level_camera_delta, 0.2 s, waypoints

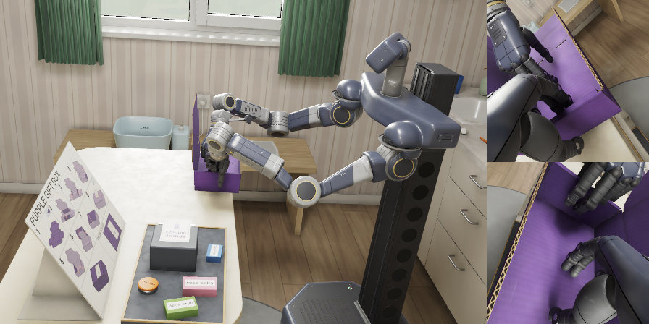R -34 889 1827, -1 100 0, -23 0 -97, 50, tips 14 14 124, 23 79 125, 6 79 125, -10 40 66, -22 39 60. L -14 862 1671, -3 100 0, 1 0 -100, 30, tips 15 -25 124, 24 -70 125, 6 -70 125, -9 -39 65, -22 -39 59. Base. Camera 1747, 3 43 90, 100 -7 0

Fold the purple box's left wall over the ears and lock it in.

R499516500499500499485t501507500i500500501m500500500r500500499l500500500 L498496500499500497520t500510500i500490501m500490500r499499509l500500500 B500500500
